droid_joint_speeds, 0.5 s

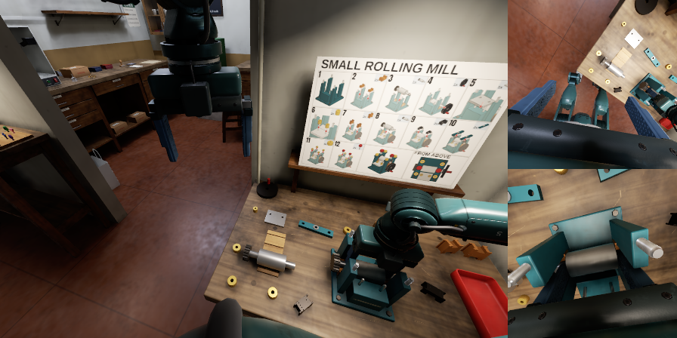R joints 96 81 -119 133 -106 73 78, 298 -313 77, 0 0 -100, -40 -92 0, 76. L joints 144 14 -119 95 -38 80 -118, 391 30 378, 0 0 -100, 0 -100 0, 110. Torso joints 427. Base. Camera 115 -11 548, 78 -9 -61, -12 -99 0

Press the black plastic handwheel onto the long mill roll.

[0.05, 0.03, 0.06, 0.04, 0.07, 0.08, -0.01, 0.24, 0.00, 0.00, 0.00, 0.00, 0.00, 0.00, 0.00, 0.00, 0.000, 0.000, 0.000, 0.000]
